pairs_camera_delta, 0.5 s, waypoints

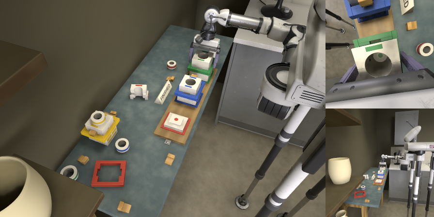R 191 -222 1197, -8 81 59, -92 -28 26, 107. Base. Camera 830, 0 -67 -74

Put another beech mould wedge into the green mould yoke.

position x=+0 y=-3 z=-3 grip=+3 | base forward=+0 left=+0 turn_left=+0.0
